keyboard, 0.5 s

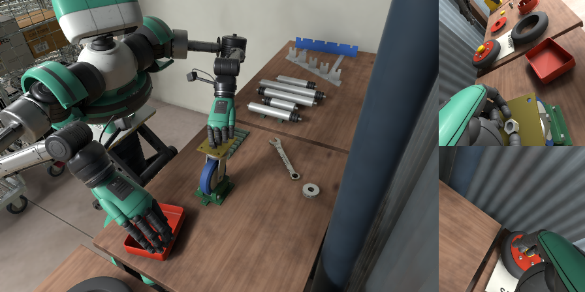R -179 521 380, -1 100 1, 86 1 -51, 96, tips 15 -12 123, 21 106 124, 4 106 125, -13 107 122, -28 104 102. L -39 596 723, 0 100 1, 21 -1 98, 15, tips 18 -26 106, 17 -68 108, 6 -44 74, -10 -40 66, -22 -39 60. Base. Camera 772, -4 64 76, 100 6 0

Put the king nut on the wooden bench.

L> x7 thumb 0 -5 0 index 1 5 0
